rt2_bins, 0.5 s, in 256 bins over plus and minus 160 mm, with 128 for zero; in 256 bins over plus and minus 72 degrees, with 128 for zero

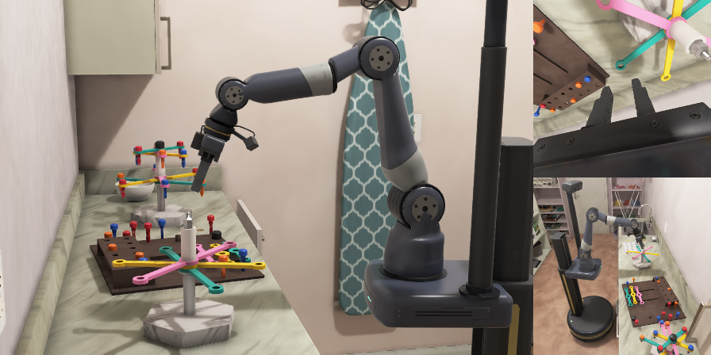R 578 86 295, 37 3 -93, -5 100 1, 30. Base. Camera 415 1727 633, 0 -98 -19, -100 0 0

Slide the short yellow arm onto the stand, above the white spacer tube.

0 124 41 91 128 137 93 185 128 128 128
